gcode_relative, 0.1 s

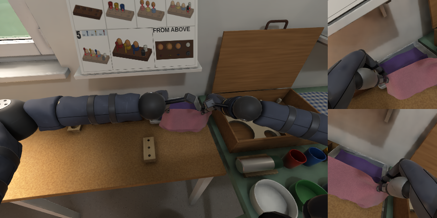R 508 -271 158, 23 21 -95, 96 -19 19, 0, tips 15 45 125, 16 58 127, 7 45 63, -10 43 56, -22 41 51. L 525 -114 190, 16 -24 -96, -98 11 -19, 0, tips 16 -44 125, 17 -57 127, 6 -45 63, -10 -43 56, -22 -42 51. Base. Head -12 46. Camera 129 -17 616, 68 -14 -72, -21 -98 0

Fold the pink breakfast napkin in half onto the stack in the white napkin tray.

T2 G91 G1 X0.0 Y0.0 Z0.0 A0.0 B0.0 C0.0 S0.6
